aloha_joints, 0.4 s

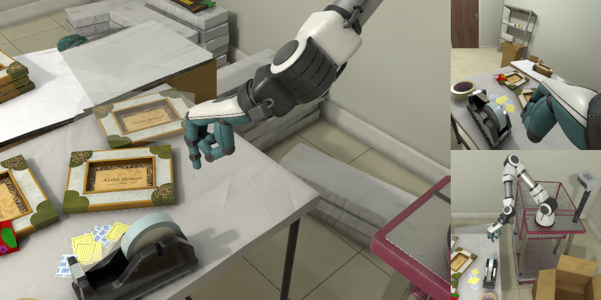R joints -48 -54 -100 142 49 -45 -61, 493 -523 219, 29 -1 -96, 27 -96 10, 0, tips 21 45 81, 17 48 124, 6 43 74, -10 40 66. Camera 861 -33 762, -50 -58 -64, -76 65 1
[-0.836, -0.948, -1.753, 2.481, 0.858, -0.787, -1.065, 0.00, 0.021, 0.045, 0.081, 0.017, 0.048, 0.124, 0.006, 0.043, 0.074, -0.010, 0.040, 0.066]

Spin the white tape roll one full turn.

[-1.013, -1.069, -1.835, 2.457, 0.786, -1.036, -0.855, 0.00, 0.022, 0.045, 0.081, 0.017, 0.048, 0.124, 0.006, 0.043, 0.074, -0.010, 0.040, 0.066]
